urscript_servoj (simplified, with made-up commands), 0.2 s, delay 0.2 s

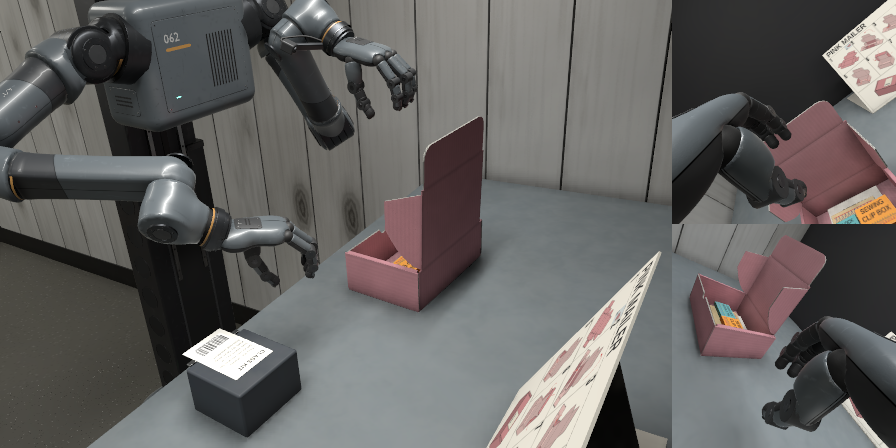R joints 6 71 -25 120 94 -30 -29, 513 -200 137, 16 34 -93, 60 71 36, 42, tips 17 15 124, 26 73 125, 6 73 125, -15 74 121. L joints 27 12 -35 131 -15 -104 41, 517 71 335, 33 2 -94, -94 -4 -34, 51, tips 17 -13 124, 27 -81 125, 6 -81 124, -16 -81 121. Torso joints 693. Base. Camera 1158 -808 627, -60 68 -43, 77 63 -8
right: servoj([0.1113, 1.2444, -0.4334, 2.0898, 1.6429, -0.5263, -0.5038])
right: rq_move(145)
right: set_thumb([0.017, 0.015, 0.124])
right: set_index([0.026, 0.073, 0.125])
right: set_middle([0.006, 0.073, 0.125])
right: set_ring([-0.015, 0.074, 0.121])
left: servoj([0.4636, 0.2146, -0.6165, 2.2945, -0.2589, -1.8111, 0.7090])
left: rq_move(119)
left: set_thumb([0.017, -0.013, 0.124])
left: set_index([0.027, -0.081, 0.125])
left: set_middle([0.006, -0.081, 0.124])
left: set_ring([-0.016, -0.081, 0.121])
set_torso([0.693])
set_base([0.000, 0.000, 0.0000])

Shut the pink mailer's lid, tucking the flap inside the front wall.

right: servoj([0.2478, 0.9992, -0.4139, 1.8476, 1.9394, -0.8275, -0.9763])
right: rq_move(165)
right: set_thumb([0.017, 0.020, 0.124])
right: set_index([0.026, 0.070, 0.125])
right: set_middle([0.006, 0.072, 0.125])
right: set_ring([-0.015, 0.072, 0.121])
left: servoj([0.5530, 0.2354, -0.5094, 2.0810, -0.1935, -1.6083, 0.6888])
left: rq_move(126)
left: set_thumb([0.017, -0.014, 0.124])
left: set_index([0.027, -0.080, 0.125])
left: set_middle([0.006, -0.080, 0.124])
left: set_ring([-0.016, -0.080, 0.121])
set_base([0.000, 0.000, 0.0005])
